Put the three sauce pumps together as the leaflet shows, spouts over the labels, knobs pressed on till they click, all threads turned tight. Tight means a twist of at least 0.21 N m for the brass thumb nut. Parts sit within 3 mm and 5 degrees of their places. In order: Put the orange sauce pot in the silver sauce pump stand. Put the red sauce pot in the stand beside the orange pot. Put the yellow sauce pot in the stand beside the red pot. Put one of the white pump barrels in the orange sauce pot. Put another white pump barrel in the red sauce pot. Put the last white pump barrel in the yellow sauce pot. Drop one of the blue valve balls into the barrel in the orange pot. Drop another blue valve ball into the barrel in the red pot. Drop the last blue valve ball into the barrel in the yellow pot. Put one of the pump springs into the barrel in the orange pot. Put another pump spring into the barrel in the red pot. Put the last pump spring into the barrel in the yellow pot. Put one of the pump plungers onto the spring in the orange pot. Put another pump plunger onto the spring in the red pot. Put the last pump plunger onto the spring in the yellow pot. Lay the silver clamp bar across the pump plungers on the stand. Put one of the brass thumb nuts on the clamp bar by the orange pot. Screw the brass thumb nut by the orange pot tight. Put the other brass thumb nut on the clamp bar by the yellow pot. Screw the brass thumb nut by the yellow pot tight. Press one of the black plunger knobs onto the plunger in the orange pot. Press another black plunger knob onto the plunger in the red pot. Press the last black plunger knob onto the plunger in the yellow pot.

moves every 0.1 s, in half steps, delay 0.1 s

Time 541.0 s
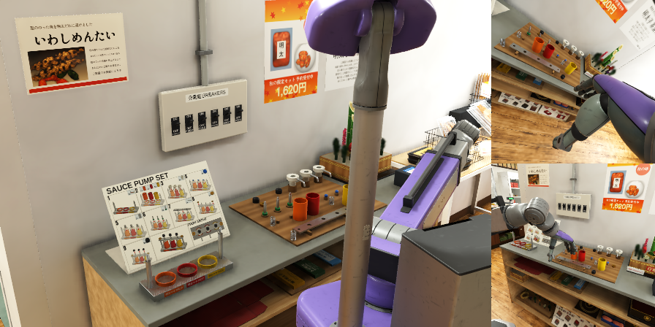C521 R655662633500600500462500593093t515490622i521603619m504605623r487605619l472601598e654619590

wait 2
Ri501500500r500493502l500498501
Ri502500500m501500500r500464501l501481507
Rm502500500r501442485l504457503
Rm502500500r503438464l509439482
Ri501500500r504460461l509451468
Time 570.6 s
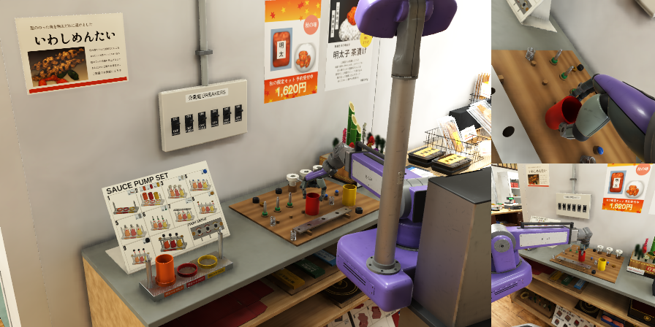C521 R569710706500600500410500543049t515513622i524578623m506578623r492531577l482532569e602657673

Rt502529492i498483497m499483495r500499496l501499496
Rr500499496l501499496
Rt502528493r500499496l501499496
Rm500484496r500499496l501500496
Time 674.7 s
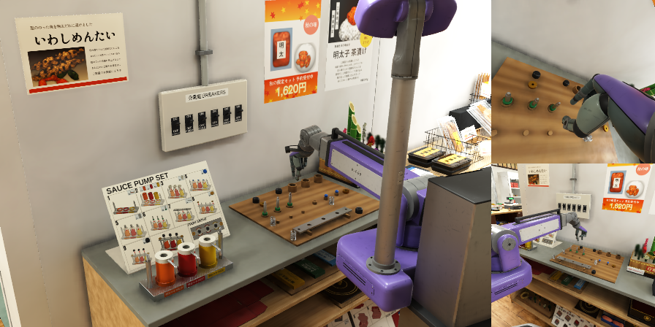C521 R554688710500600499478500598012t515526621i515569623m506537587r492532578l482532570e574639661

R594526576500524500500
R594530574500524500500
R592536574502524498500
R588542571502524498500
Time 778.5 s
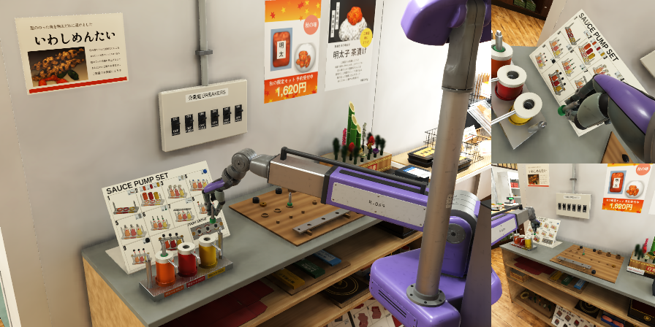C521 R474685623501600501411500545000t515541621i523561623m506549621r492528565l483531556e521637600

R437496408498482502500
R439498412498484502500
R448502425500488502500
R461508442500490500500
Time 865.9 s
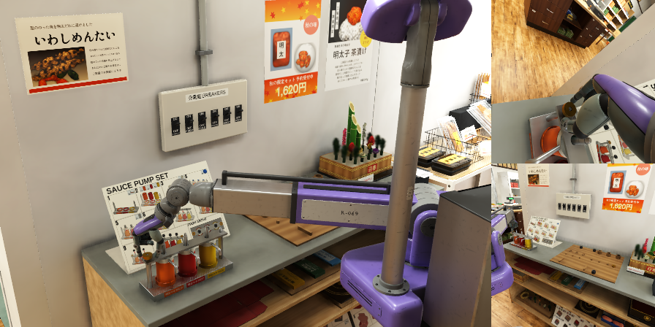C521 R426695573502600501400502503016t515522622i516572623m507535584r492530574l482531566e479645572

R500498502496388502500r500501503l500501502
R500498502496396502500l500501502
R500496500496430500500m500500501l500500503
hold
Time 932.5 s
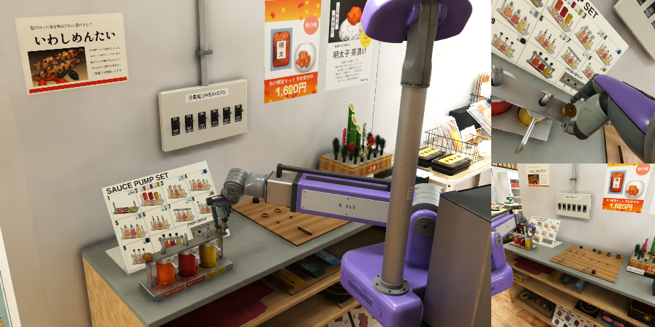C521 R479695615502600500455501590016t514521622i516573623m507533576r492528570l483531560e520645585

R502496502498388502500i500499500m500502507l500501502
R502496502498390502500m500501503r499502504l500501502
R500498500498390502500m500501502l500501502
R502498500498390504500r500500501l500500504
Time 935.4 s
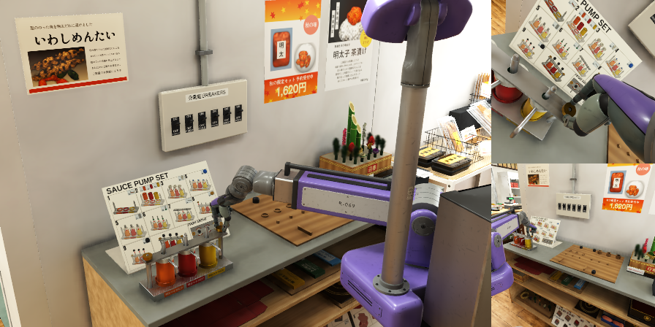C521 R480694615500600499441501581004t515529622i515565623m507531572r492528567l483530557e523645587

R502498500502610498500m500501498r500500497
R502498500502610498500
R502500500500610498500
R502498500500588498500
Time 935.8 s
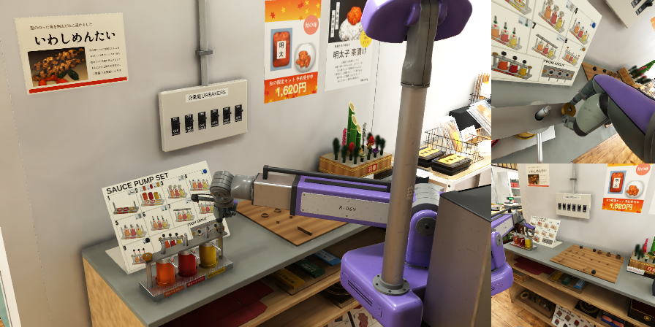C521 R480694615499600500511500599005t515529622i515565623m507532570r492528565l483531556e506645580

R500498500500548498500
hold
R502498500498502498500
hold
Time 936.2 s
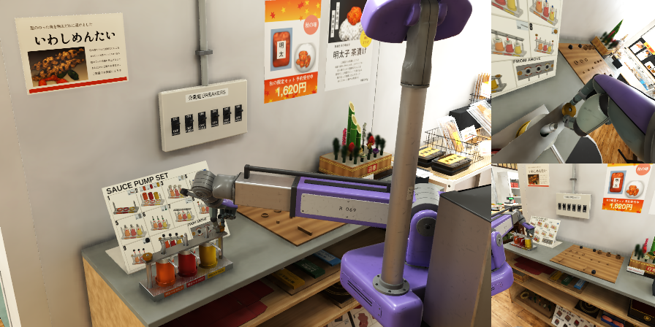C521 R480694614499600501548500588005t514529622i515565623m507532570r492528565l483531556e495645582

hold
R502498500500496500500t504518494i503481495
R502498500500488500500t501506498i501494499r500500499
R502498502500470500500t500499500i500501500r500500501
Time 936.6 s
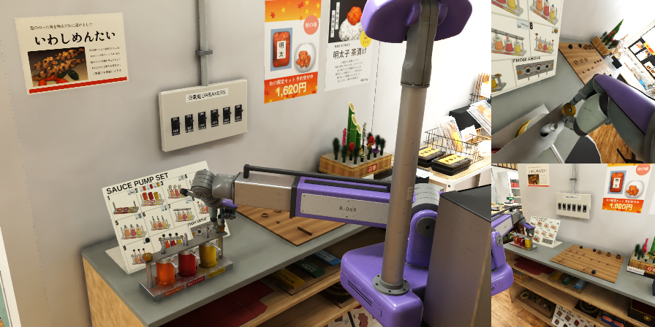C521 R480694614500600500548500588005t514529622i515565623m507532570r492528565l483531556e495645582

R502498502500452500500r499500500
R502498502500426500500r500500499
R502500502500406500500t499500500i500501500r500500499
R502498500500392502500t499498499i500502500
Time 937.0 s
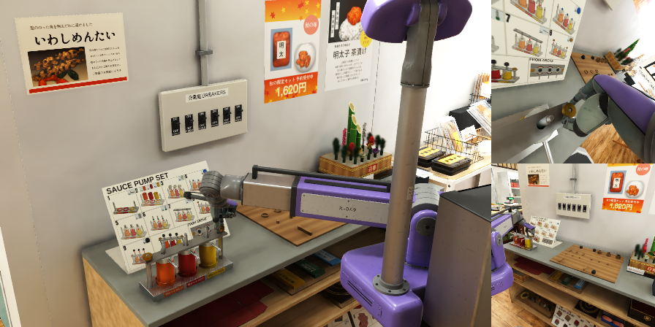C521 R480694615501600499519500598009t515526622i515567623m507532570r492528565l483531557e502645581

R502498500500390502500t499495499i500505500m500500504r500500503l500500503
R502498500500390502500m500501507r500501505l500500505
R502498502500390502500t500498500m499502512r500501505l499501510
R504498502500390504500i500501500r500501503l500500506
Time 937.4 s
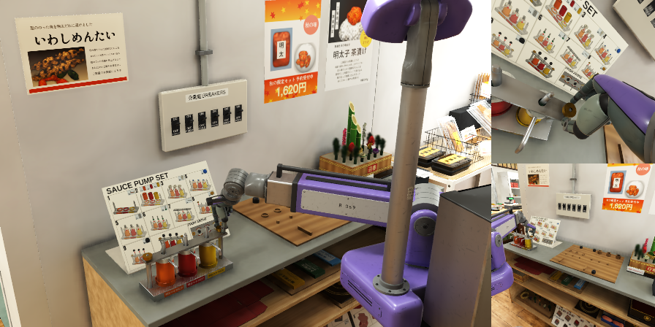C521 R479695615501600499456501590013t514523621i515571623m507532572r492528567l483531558e520645585

R504498502500390504500t501501501m500502506r500501503l500500506
R502498502498390504500m500502504r499501503l500500505
R500496502498390502500t500501500r499501503
R500496502498390502500t500501500m500501503r499501503
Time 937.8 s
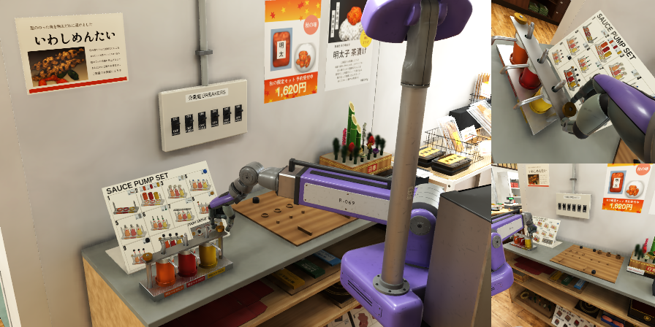C521 R480695615501600501404501528016t515522622i515573623m507535583r492530573l482531566e529645599

R500496500498396502500m500501503r500501503l501501502
R502498500496430502500l501501502
R502498500
Rl500501501
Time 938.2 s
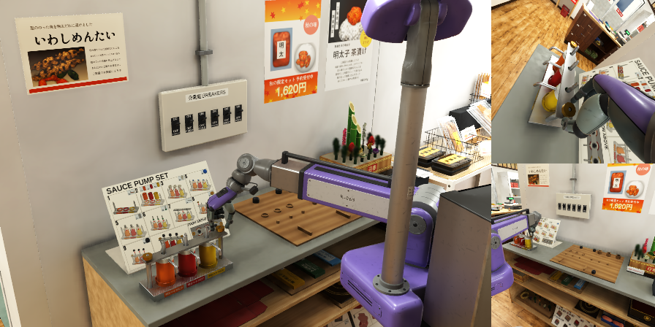C521 R479695615500600501407501464016t515523622i515573623m506536586r491531577l482531569e525645614

Rl500501501
R502498500
Rt500503500i500499500
Rt500505500i500497500
R502498498500502500500t500505500
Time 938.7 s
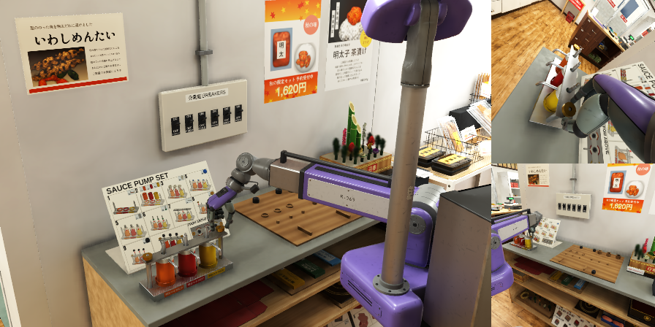C521 R479695615500600500408500462015t515524622i515572623m506536587r491531578l482532570e525645615

R502498498500504500500t500504500i500497500
Rt500501500i500497500
R502498500500504500500t500499500i500497500
R502498500500508500500i500496500
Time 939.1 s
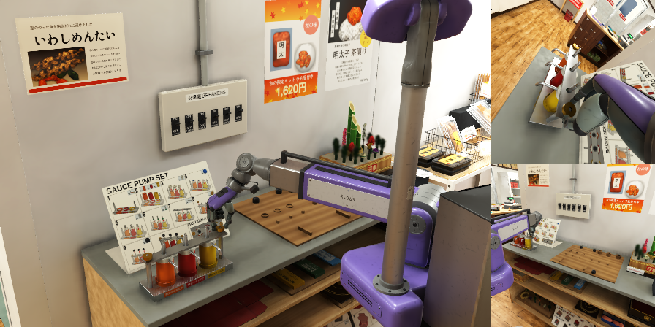C521 R479695615500600500407500463010t515527622i515569623m506536587r491531578l482532570e525645615

R502498500500512500500t500502500i499500500
R502498500500522500500t501511497i501491498m500499498r500499498l501500499
R502498500502538500500t502519494i502482496m500498496r500499496l501499496
R504498500502560500500t503522492i503479494m500498496l502499496
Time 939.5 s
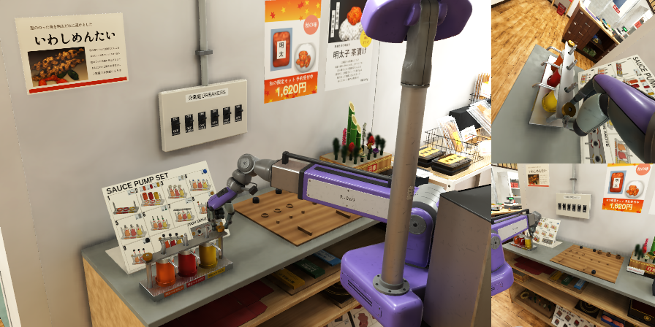C521 R479695615501600499403501474008t514528622i515567623m506536586r492531578l482532570e526645613

R504498500502584500500m500498496r500499496l502499496
R504498500500600502500t503523491i504477493m500498496r500499496l502500496
R504496500502606502500m500498496r500499496l501499496
R504498500502608500500m500499496r500499496l501499496
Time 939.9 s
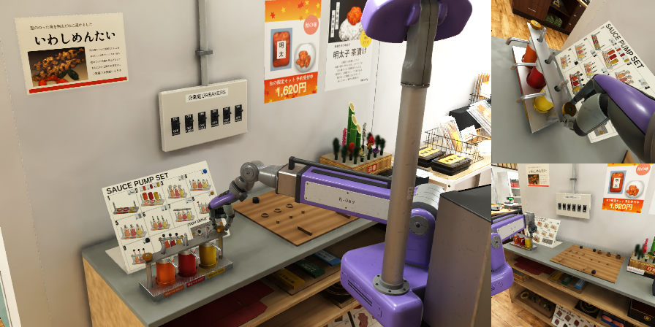C521 R480695615501600499402501522006t515529622i515566622m507534582r492530574l483531565e529645601

R502498498502610500500m500499496r500499496l501499496
R502498498502610500500m500499496r500499496
R502496500502610500500m500499496r500499496l500500498
R502496500502610498500m500499496r500499496l500501498
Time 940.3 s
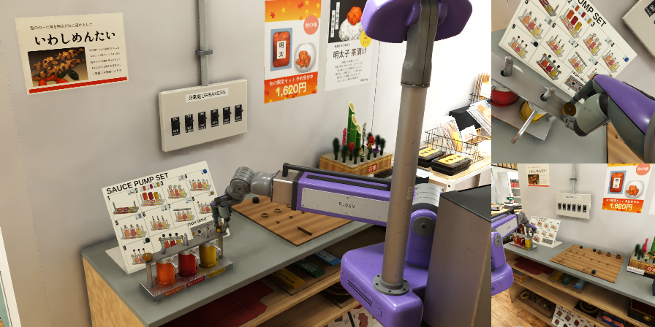C521 R480695615500600499450501586005t514529622i516566623m507532576r492529569l484530560e523645586

R502498500502608498500
R502498500502610498500t505523491m500500497r500500497l500501499
R502498500500610498500
R502496500500586496500
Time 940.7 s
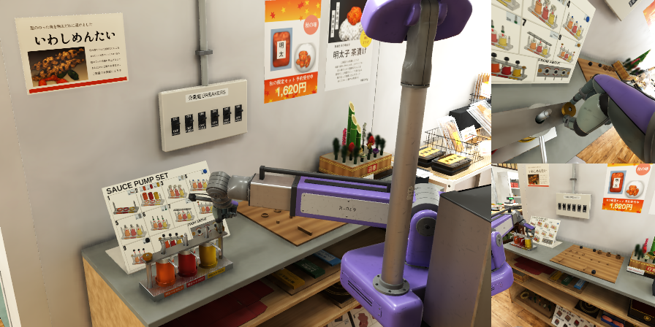C521 R480695614499600500521500598005t514529622i516566623m507532572r492528566l483531557e506645580

R502496502500548496500m500501498r500501497
hold
hold
hold
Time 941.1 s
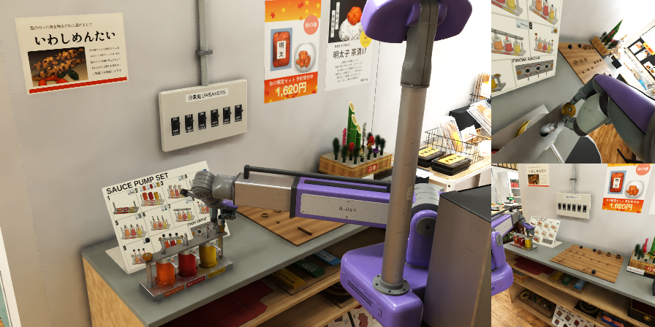C521 R480695614500600500549500587005t514529622i516566623m507533570r492529564l483531557e495645582

R502498502498496500500t502512496i501488497r500500499
R502498502498488500500t500501500i500501500r500500501
R502496502500470500500t500499500r500500501
R502498502500452500500r499500500
R502498502500426500500t500500499i500501500r500500499
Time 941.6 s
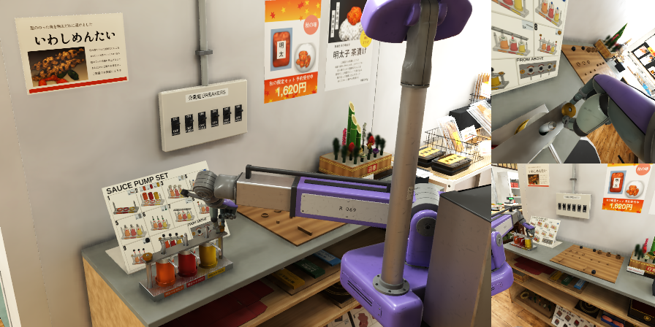C521 R480695615500600500540500591008t514526622i516567623m507533570r492529565l483531557e497645582

R502498502500404500500
R502498500500392500500t499499499i500503500
R504498500500388502500t499499500i500502500
R502498500500388502500
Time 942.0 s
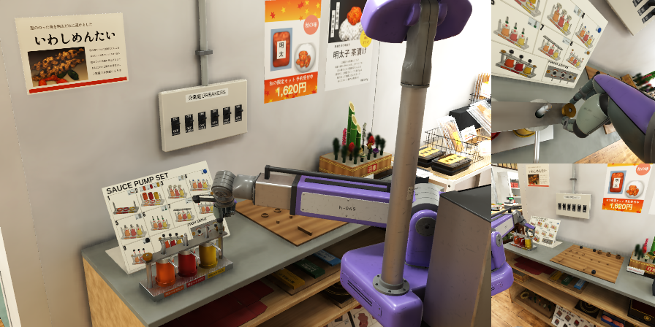C521 R480695615501600500484501599011t515525622i516568623m507533570r493529565l483531557e512645582

R502498502500390502500t500498500m500500505r499500503l500500502
R502498502500390502500i499501500m500501507l500500508
R502498502498390502500t501499500m500502508r499501509l500500506
R502496502498390504500i499502500m500501505l500501509
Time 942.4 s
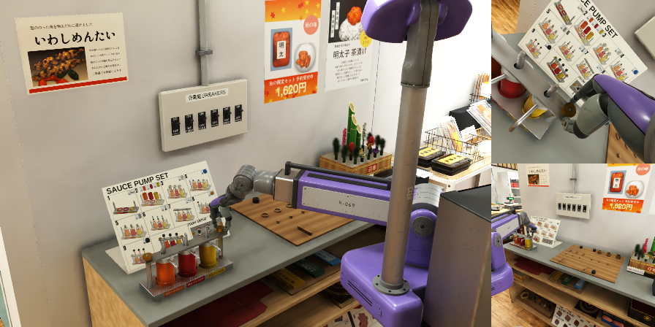C521 R480695615502600500421501561013t514523622i516570623m507533574r492529567l483531559e526645591

R500496502498390504500m500500507r500502506l500501505
R502496502498390504500m500501506r500501503l500501504
R500498500498396502500m500501505r500501503l500501502
R502498500498430502500m500501503l500501502
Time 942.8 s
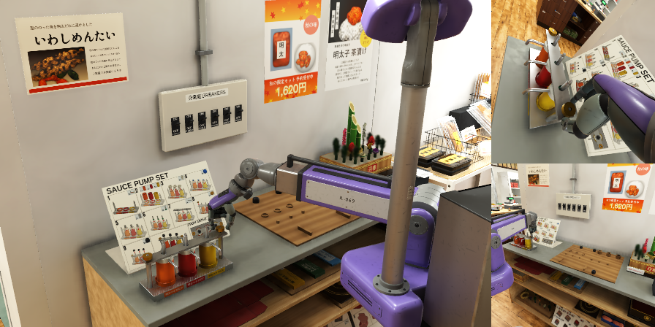C521 R479695615501600501400501492015t515523622i515572623m507534582r492531576l482532567e528645608

R502498500498466502500m499501503l500501502
Rm499501502l500500503
R502498500l500500502
Rm500501501
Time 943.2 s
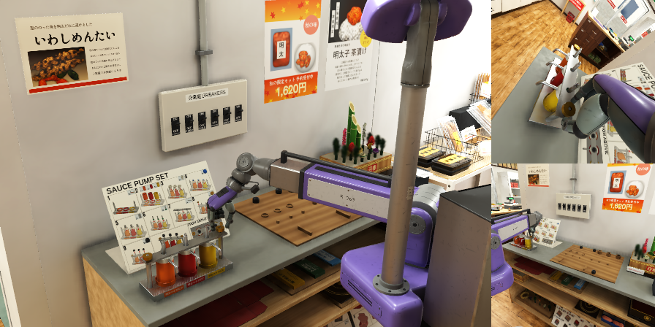C521 R479695615500600500408500461015t515523622i515572623m506535586r492531578l482532569e525645615

R502498500498502500500t500503500
R502498498t500505500i500498500
R502498498500504500500
Rt500504500
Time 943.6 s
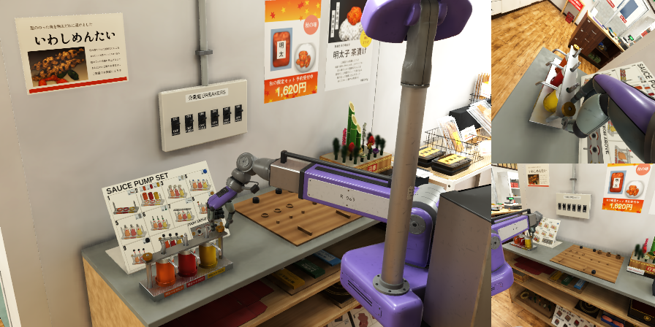C521 R479695615500600499408500462014t515524622i515572623m506536586r492531578l482532570e525645615

R502498498500504500500t500504500i500498500
R502498500500504500500t500499500
R502498500500508500500i500498500
R502498500500512500500
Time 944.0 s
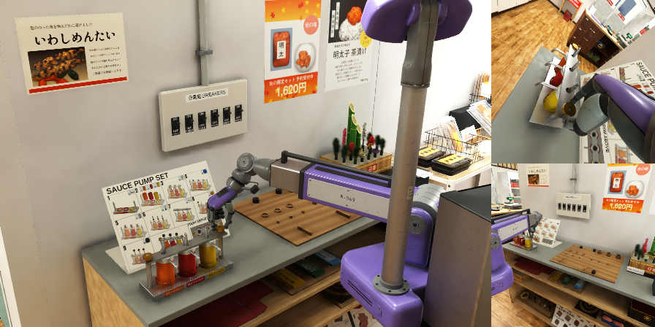C521 R479695615500600500407500464010t515528622i515569623m506536587r492531578l482532570e525645615

R502498498500522500500i499498500
R502498500500536500500i499501500
R502498500500560500500t501509498i501493499m500500499r500500498l500500499
R502498500502584500500t502519494i503484496m500498496r500499496l501499497
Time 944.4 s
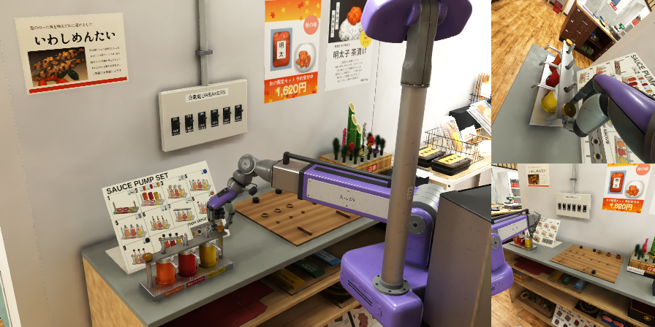C521 R479695615500600499402500479011t515526622i515569623m506536587r492531578l482532570e527645611

R504498498502600500500t503525491i504477494l502499496
R502498498502606500500i503479494m500498496r500499496l502499496
R502498498502608500500t506522492m500498496r500499496l502500496
R500498498502610500500m500498496r500499496l501499496
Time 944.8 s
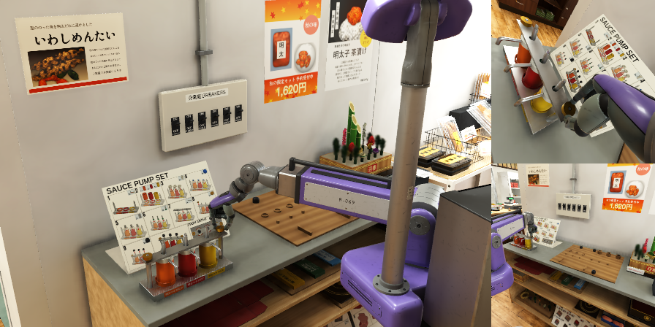C521 R480695615501600499408501539006t512529621i516566623m506534583r492530575l483531566e529645597

R500498498502608500500m500499496r500499496l501499496
R500498498502608500500t507522491m501499496r500499496l500499496
R500498498502610498500t507523491m501499496r500499496
R500498498502608498500m500499496r500499496l500500498
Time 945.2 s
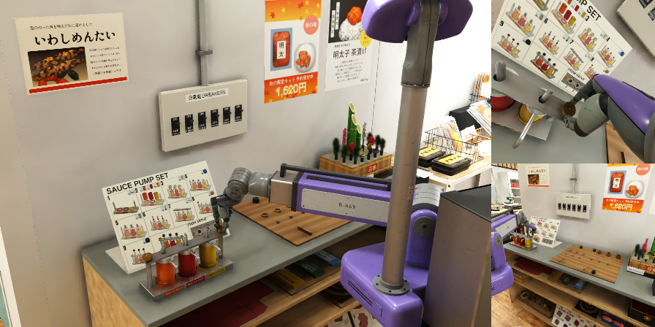C521 R480695615500600499458501591005t512529621i515566622m507533578r492529570l484530561e519645584

R500498500502608498500m500499496r500499496l500501498
R500498500500608498500
R500496500500588496500m500500497r500500497l500501499
R500496502500548496500
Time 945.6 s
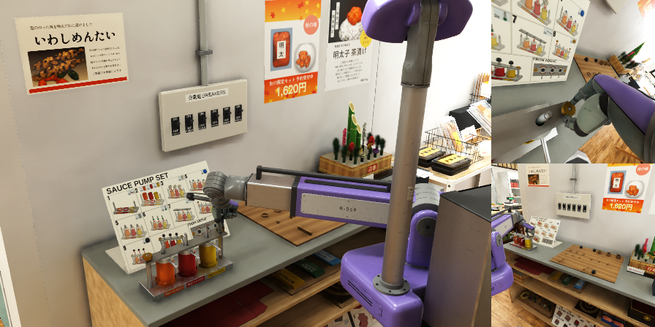C521 R480695614499600499529501596004t513529621i515566622m507532574r492528566l483531558e501645581

R500498502500516498500
Rt507523491m500501498r500501498l501500500
hold
R502498500500500500500
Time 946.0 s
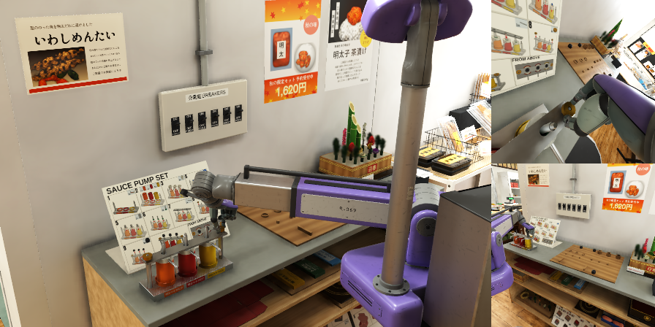C521 R480695614500600500549500587005t513529621i515566622m507532572r492528565l483531557e495645582

hold
hold
hold
R500498504498494500500t505519493i502483496
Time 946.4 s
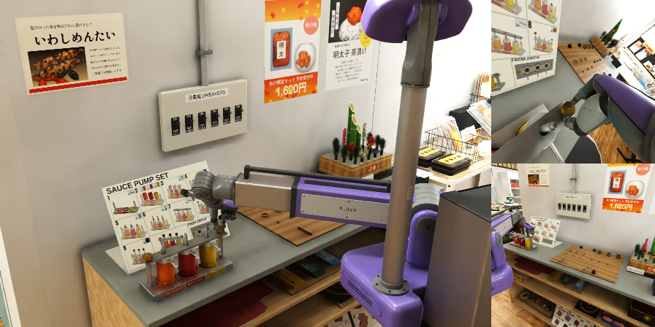C521 R480695614500600500549500587005t515529621i515566622m507533570r492529565l483531557e495645582

R500498504498488498500t502508498i501493499
R500496504500470498500t500499500i501500500r500500501
R500498504500452500500i500501500r500499500
R500498504500426502500r500500499
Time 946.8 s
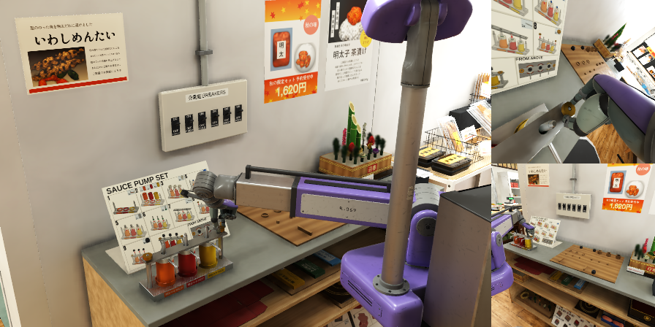C521 R480695614500600500544500590006t515528622i515567623m507533570r492529565l483531557e496645582

R500498504498406502500t500500499i500500499r500500499
R502498502500392500500t500499500i500501500
R504498502500390502500
R504498500500390502500
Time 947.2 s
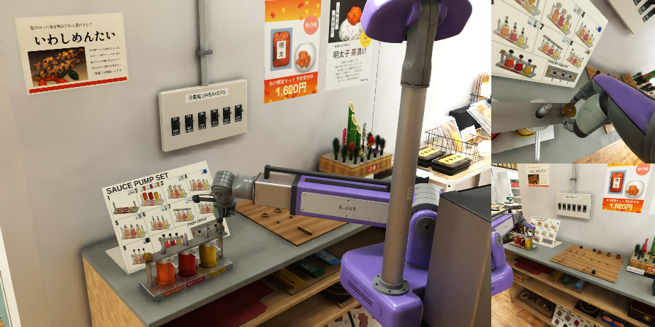C521 R479695615501600499484501599010t515525622i515568622m507533570r493528565l484531557e512645582

R502498502500390502500t500501499i500499500
R502498502500390502500t500499500m500500503r500500502l500500502
R502498502498390504500t500498500i500501500m500500506r499500505l499500505
R502496502498390504500m500501505r499500503
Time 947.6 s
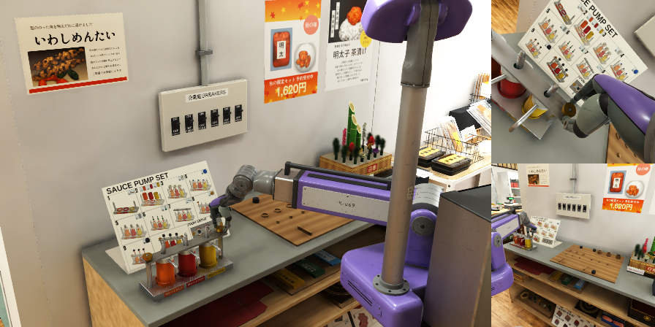C521 R479695615502600500427502569010t515525621i515569623m507533570r493528565l484531557e526645591

R500496502498392504500r499500503
R500496502498392502500m500501503r500502504l500501504
R500498502498396502500i499501500m499501503r500502505l500502504
R502498502498430502500m499500507r500502505l500501507
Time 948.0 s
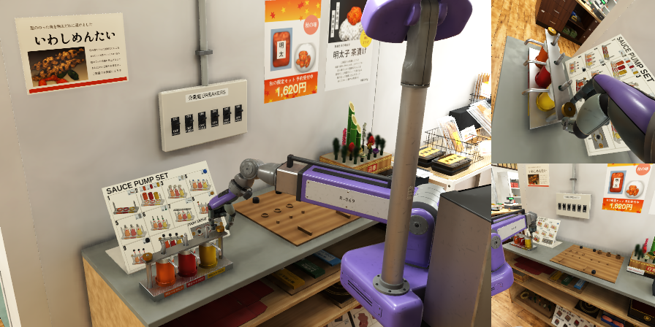C521 R479695615501600501400501493013t515523622i515570623m507533576r492529571l482531562e528645607

Ri500501500m499501507r499501505
Ri500501500l500501502
Rm500501503l500501502
Rm500501503l500500502
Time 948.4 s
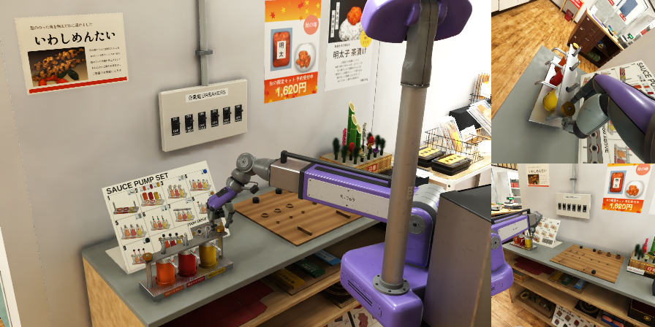C521 R479695615500600500407500463014t515523622i515571623m506534583r491531577l482532568e525645615

Rt500503500i500499500m500502503l500500503
R502498496t500504500i500498500
R502498496500502500500t500504500
Rt500504500i500497500
R502498498500504500500t501499500
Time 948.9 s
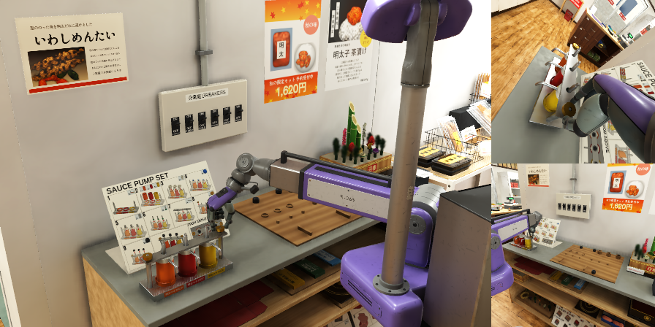C521 R479695615501600500407501464012t514526622i515570623m506536587r491531578l482532570e525645615

R500498498500504500500i500497500
R502498500500508500500t501500500i500499500
R502498500500512502500t501508498i501494499m500499499r500500498l501500500
R502498500500522502500t501513497i501491498m500498496r501499496l501499496
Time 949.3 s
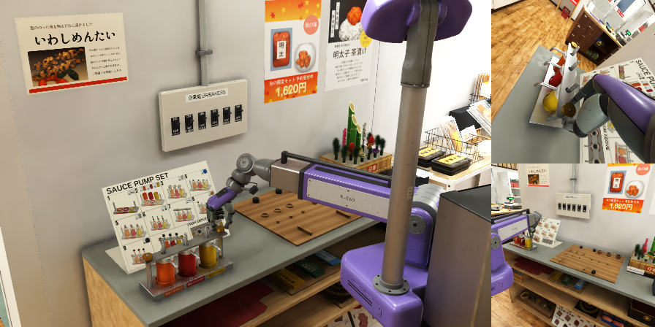C521 R479695615501600500405501468012t515525622i515568623m506536587r491531578l482532570e525645614

R502498498500536500500
R502498500500560500500t502513497i501491499m500498496r500499496l501499496
R504498500500584500500t503515496i501489498m500498496r500499496l501500496
R504498498500600500500t504517495i502486497m500498496r500499496l501500496
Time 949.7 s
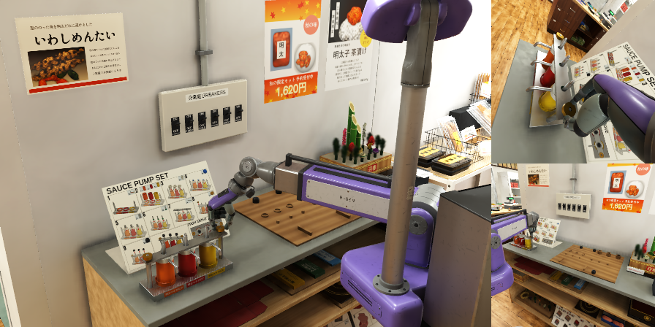C521 R479695615501600499400501490008t513527622i515566622m506534583r492530575l483531566e528645608

R502498498502606500500t504519494i502483496m500499496r500499496l501500496
R502498498502608500500t505520493i503481495m501499496r500499496l501500496
R502498498502610500500t505522492i503478494m501499496r500499496l501500496
R502498498502608500500m500499496r500499496l500500497
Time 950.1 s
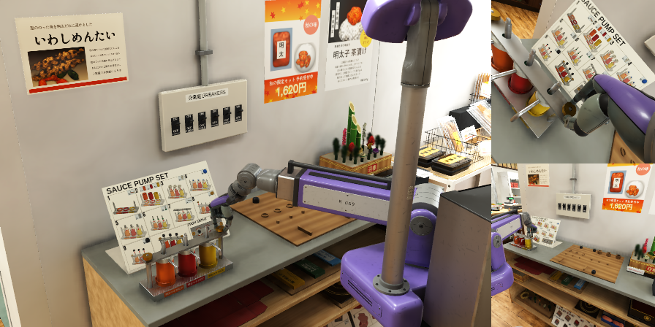C521 R480695615501600498417501556005t513529622i515566623m507533578r492529570l484531561e528645593

R502498498502608498500m500499496r500499496l500500498
R502498500502608498500t506522492m500499496r500500496
R502498500502608498500
R502498500502610498500m500500497
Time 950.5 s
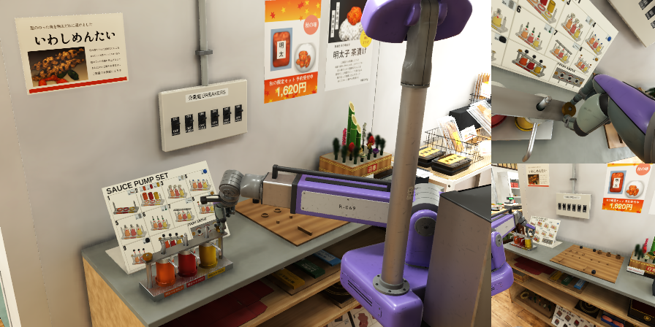C521 R480695615499600499484501599005t514529622i515566623m507531573r492528566l484531557e515645582

R500498498500610496500
R500498500500588496500
R500498500500548496500i503479494m500501498r500501497
R502498500500516498500
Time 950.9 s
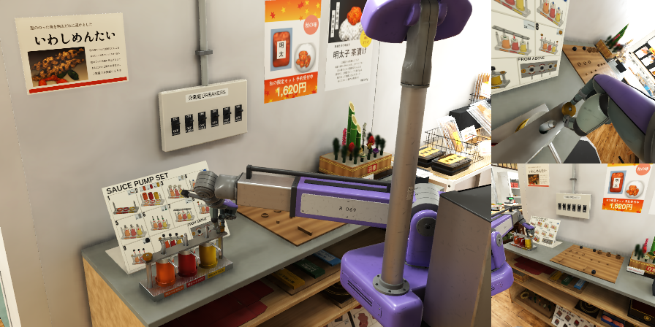C521 R480695614500600499543501590005t514529622i515566623m507532571r492528566l483531557e496645582

hold
Rt505519493i503483495
Rt503512496i502490498
R502498500500496500500t501504499i501497500r500500499l501500500
R502498502500488500500t500499500i499500500r500500501l501500500
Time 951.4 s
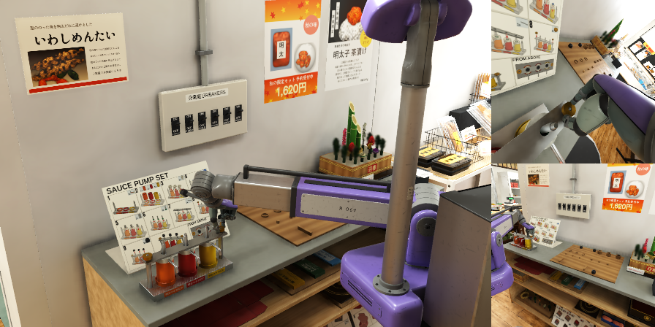C521 R480695614500600499549500587006t515528622i516566623m507533570r492529564l483531556e494645582

R502498502500470500500i499500500r500500501l500500501
R502498502500450500500r499500500l500500501
R502498502500424502500t500500499i500501500r500500499
R502498502500404502500t499498500i500503500r500500499
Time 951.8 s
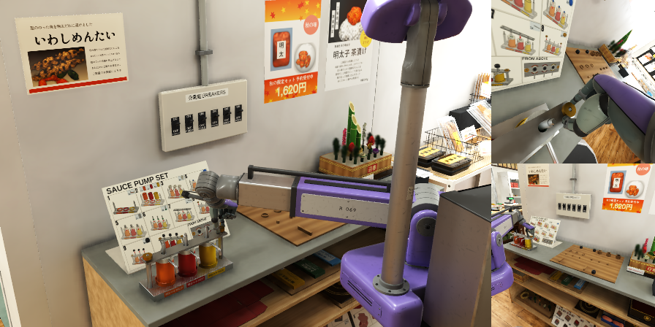C521 R480695614501600499537500593009t515526622i515568623m507533570r492529565l483531557e499645581

R502498500500394502500
R502498500500392502500t500498500i500501500
R502498500500390504500t500498500i500501500m500501507r500500503l500499505
R502498502500388504500m500501506l499500509
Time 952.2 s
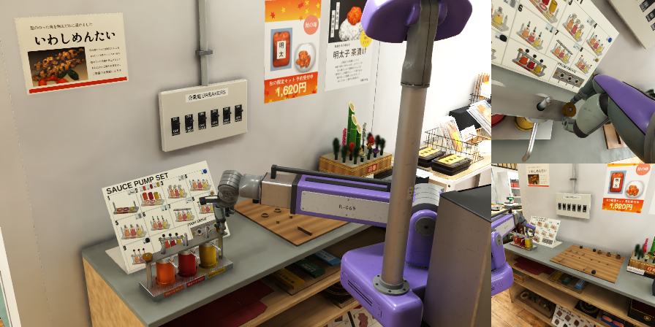C521 R480695614502600499465501594012t514524622i515570623m507533570r492529565l483531557e516645583

R502496502500388504500t501499500m499502511r499502509l499500506
R502496502500390502500i500501500m499502506l500500506
R502496502498390502500m499503506r499502506l501500505
R500498502498390502500m500501503r500501504l500502506
